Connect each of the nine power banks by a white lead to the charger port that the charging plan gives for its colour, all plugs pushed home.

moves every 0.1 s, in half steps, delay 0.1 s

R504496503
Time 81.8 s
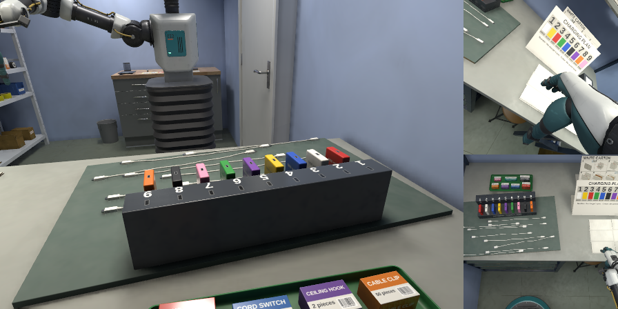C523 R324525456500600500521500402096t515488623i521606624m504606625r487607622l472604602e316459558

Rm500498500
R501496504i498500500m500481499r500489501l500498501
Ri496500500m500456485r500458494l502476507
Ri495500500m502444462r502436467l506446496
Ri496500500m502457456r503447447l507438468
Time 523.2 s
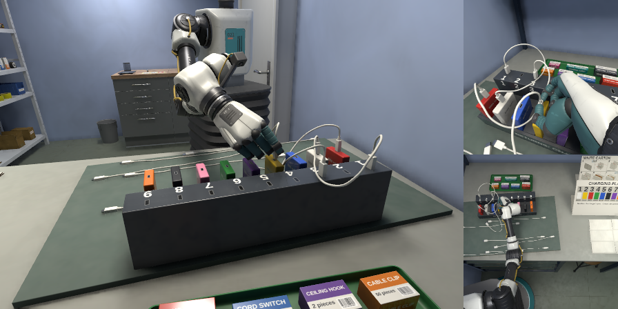C523 R519553381565575512527492404000t520537606i518559608m507545563r490543556l478542551e463545473

R501508504
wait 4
R502500502500500500500
R501502504
R501504504502500500500
hold
hold
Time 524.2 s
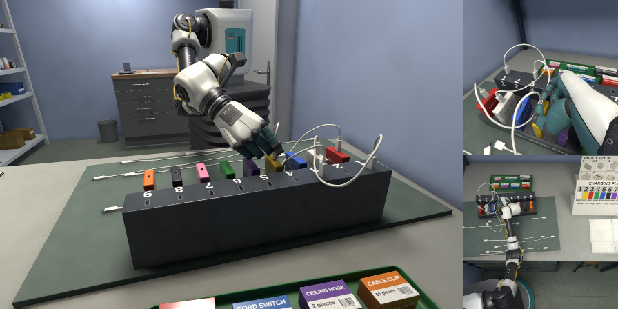C523 R519553381565575512527492404000t520537606i518559608m507545563r490543556l478542551e463545473

R501498504
R501492504
R501490504
R499490504t500522484i505478483
hold
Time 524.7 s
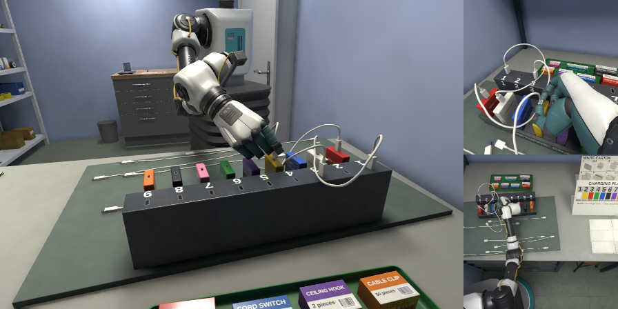C523 R519552381565575513527493404000t519537606i518559609m507545563r490543556l478542551e463545473

R499496504
hold
hold
hold
R501498504498500500500
hold
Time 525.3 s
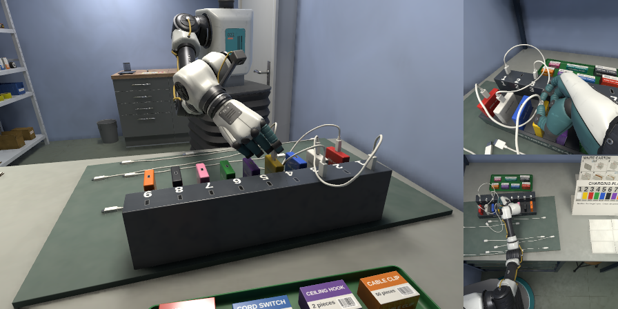C523 R518552381565575512527492404000t516537606i518560609m507545563r490543556l478542551e463545473

R502500502
R502500502
R502502502
R500504502
hold
hold
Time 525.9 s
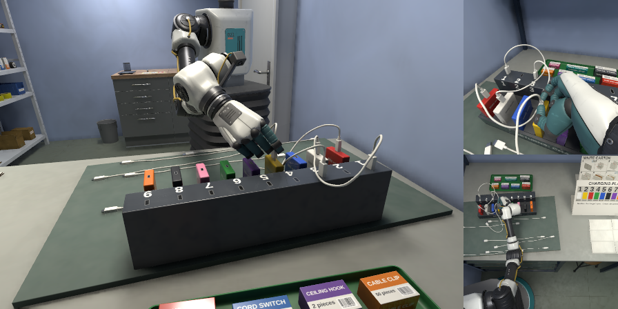C523 R518552381565575512527491404000t516537606i519560609m507545563r490543556l478542551e463545473

Rt504521485i505477482
hold
hold
hold
R501504504
hold
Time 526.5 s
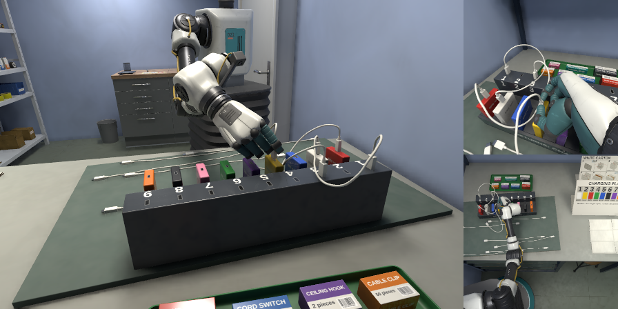C523 R518552381565575512527491404000t517537605i519559609m507545563r490543556l478542551e463545473

hold
R501506504
hold
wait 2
R502494502500500500500
R501490504500502500500
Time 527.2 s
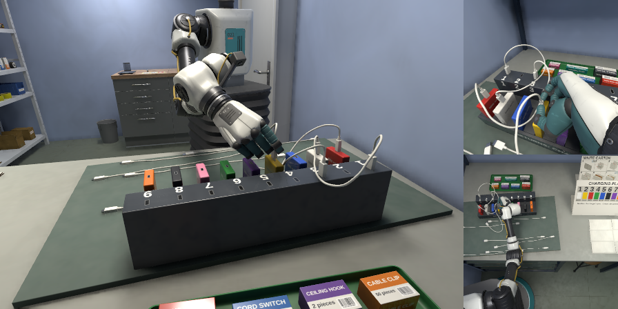C523 R518552381565575512527491404000t517537606i519559609m507545563r490543556l478542551e463545473

R503490505500506500500
R505492507500508500500
R505492507500506500500
hold
hold
